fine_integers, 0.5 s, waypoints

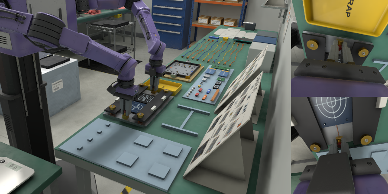R 472 50 46, 1 0 -100, 100 5 1, 13. L 459 346 46, 0 0 -100, 100 5 0, 13. Base. Camera 1000 -790 597, -41 80 -44, 88 48 4
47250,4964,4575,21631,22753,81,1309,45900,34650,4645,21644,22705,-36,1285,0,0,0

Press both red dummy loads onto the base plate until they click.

47197,4905,4596,21627,22754,89,2809,45834,34627,4723,21652,22697,-35,2785,-14,0,1
